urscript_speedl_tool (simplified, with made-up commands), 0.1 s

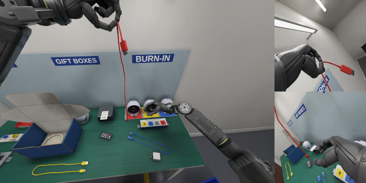R 57 430 345, -84 39 -37, -41 -1 91, 26, tips 12 20 104, 20 59 105, 5 59 106, -8 34 55, -18 33 50. L -49 10 302, 75 61 26, -54 79 -29, 0, tips 15 -32 91, 16 -43 92, 5 -38 54, -8 -35 48, -18 -35 44. Base. Camera 1461, 0 63 78, 100 0 0

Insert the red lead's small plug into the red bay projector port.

right: speedl(in_tool([-0.040, 0.082, 0.104, 0.57, 0.10, -0.33]), a=5)
right: rq_move(174)
right: set_thumb([0.000, 0.000, 0.000])
right: set_index([0.000, 0.000, 0.000])
right: set_middle([0.000, 0.000, 0.000])
right: set_ring([0.000, 0.000, 0.000])
right: set_little([0.000, 0.000, 0.000])
left: speedl(in_tool([-0.004, 0.005, -0.004, -0.02, 0.58, 0.42]), a=5)
left: rq_move(255)
left: set_thumb([0.000, 0.000, 0.000])
left: set_index([0.000, 0.000, 0.000])
left: set_middle([0.000, 0.000, 0.000])
left: set_ring([0.000, 0.000, 0.000])
left: set_little([0.000, 0.000, 0.000])
set_base([0.000, 0.000, 0.00])
